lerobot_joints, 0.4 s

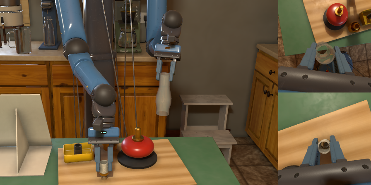R joints -1 23 60 -10 -60 -156, 661 -243 56, 40 -15 -90, -34 -94 0, 26. L joints -16 3 126 10 -103 162, 472 62 256, 36 -28 -89, -62 -79 0, 39. Torso joints 845. Base. Camera 1519 -536 643, -85 40 -35, 42 91 3
{"right_j1.pos": -0.6, "right_j2.pos": 23.5, "right_j3.pos": 60.0, "right_j4.pos": -10.1, "right_j5.pos": -59.7, "right_j6.pos": -156.1, "right_grip.pos": 28, "left_j1.pos": -16.2, "left_j2.pos": 2.5, "left_j3.pos": 125.6, "left_j4.pos": 10.2, "left_j5.pos": -102.7, "left_j6.pos": 162.5, "left_grip.pos": 41, "t1.pos": 845.0, "forward.pos": 0.0, "left.pos": 0.0, "turn_left.pos": 0.0}

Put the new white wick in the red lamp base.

{"right_j1.pos": -2.2, "right_j2.pos": 20.8, "right_j3.pos": 78.5, "right_j4.pos": -9.0, "right_j5.pos": -75.5, "right_j6.pos": -159.2, "right_grip.pos": 20, "left_j1.pos": -16.2, "left_j2.pos": 2.5, "left_j3.pos": 125.7, "left_j4.pos": 10.2, "left_j5.pos": -102.7, "left_j6.pos": 162.4, "left_grip.pos": 32, "t1.pos": 845.0, "forward.pos": 0.1, "left.pos": 0.0, "turn_left.pos": 0.0}
